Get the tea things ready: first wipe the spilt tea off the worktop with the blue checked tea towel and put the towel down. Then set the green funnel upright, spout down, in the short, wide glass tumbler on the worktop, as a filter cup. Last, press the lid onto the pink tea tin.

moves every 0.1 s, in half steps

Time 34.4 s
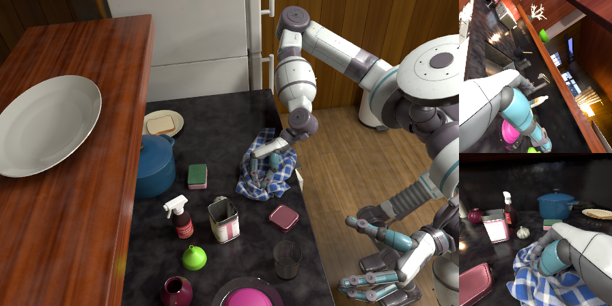C544 R509746467484582445401490513000t524554651i531571655m506563653e549670600 L549679354405503530529486595119t521513652i530370654m506370654e644778335

R494496596t501525488i498476490m501493497e573518596
R496478594t502527487i498475489m501493496 L500500500
R495456590
R491440590m501492496
R485436589t501521490i500478491m501494497
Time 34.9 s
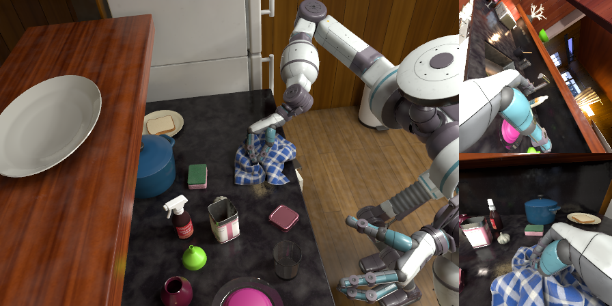C544 R508736491484582445401490513000t524555651i529571655m506563653e570675625 L549679354405503530529486595119t521513652i530370654m506370654e644778335

R467448591t500515494i500483493m501496498
R447468591t499509496i499486495m500498499
R429490589e548548541
R421502584e533546530 L498500500
R417508582e522540520
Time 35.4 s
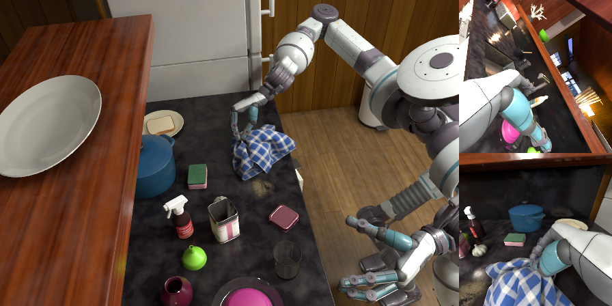C544 R492731513485582445401491513000t524554651i530571655m506563653e586686638 L549679355405503530529486595119t521513652i530370654m506370654e644778335

R419508582502502500500
R424510579502508500500t499513495i499484494m501497499
R431516569500516500500t499512496i499486495m501498499
R457522544500528500500t500515495i499483494m500497499
R484526518502536502500t499511496i499485495m500498499
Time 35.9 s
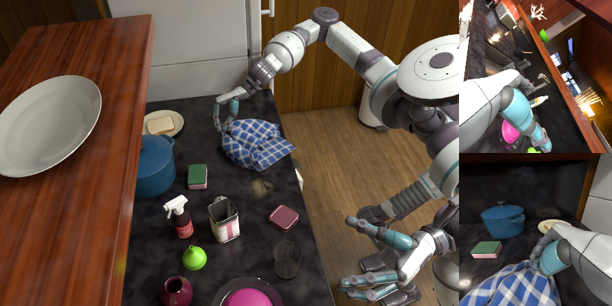C544 R476735530478582447404492526000t525554652i531571656m506563653e588690640 L549679355405503530529486595119t521513652i530370654m506370654e644778335

R500524500502538502500t499511496
R505520494502534502500t499515494i498482493m501496498
R502514496500526500500t500519492i498480492m501495497
R502508498500516500500t500522490i498478491m500494497
R500504500500508500500t500521491m500494497
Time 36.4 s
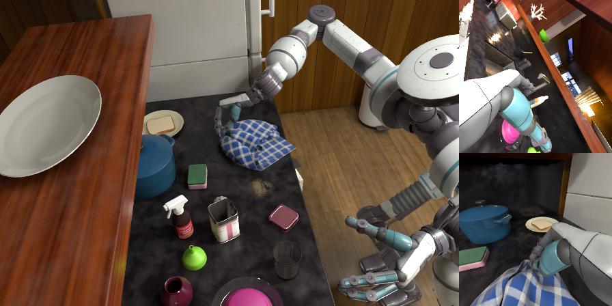C544 R476739530466582454412491547000t525554652i531571656m506563653e583686637 L549679354405503530529486595119t521513652i530370654m506370654e644778335

R502502498t499514494i498483493m500496498
Rt499510496i498486495m501498499
hold
hold
Rt499511496
